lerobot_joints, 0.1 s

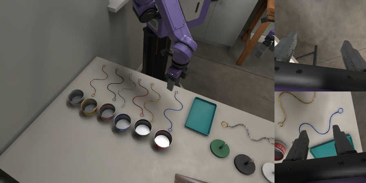R joints 162 14 -2 118 -5 -52 1, 439 -294 141, 0 0 -100, -35 94 0, 52. L joints 154 2 9 96 12 -68 29, 520 197 198, 0 0 -100, 0 100 0, 94. Torso joints 696. Camera 799 -687 753, -53 29 -80, 48 88 0
{"right_j1.pos": 161.7, "right_j2.pos": 14.2, "right_j3.pos": -1.5, "right_j4.pos": 117.8, "right_j5.pos": -4.7, "right_j6.pos": -52.1, "right_j7.pos": 0.7, "right_grip.pos": 55, "left_j1.pos": 153.6, "left_j2.pos": 1.7, "left_j3.pos": 9.0, "left_j4.pos": 96.0, "left_j5.pos": 12.4, "left_j6.pos": -68.4, "left_j7.pos": 29.5, "left_grip.pos": 100, "t1.pos": 695.9}

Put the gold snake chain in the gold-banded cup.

{"right_j1.pos": 158.2, "right_j2.pos": 20.7, "right_j3.pos": -6.4, "right_j4.pos": 120.9, "right_j5.pos": -16.4, "right_j6.pos": -43.6, "right_j7.pos": -13.0, "right_grip.pos": 45, "left_j1.pos": 153.6, "left_j2.pos": 1.6, "left_j3.pos": 9.0, "left_j4.pos": 96.0, "left_j5.pos": 12.4, "left_j6.pos": -68.4, "left_j7.pos": 29.5, "left_grip.pos": 100, "t1.pos": 695.9}
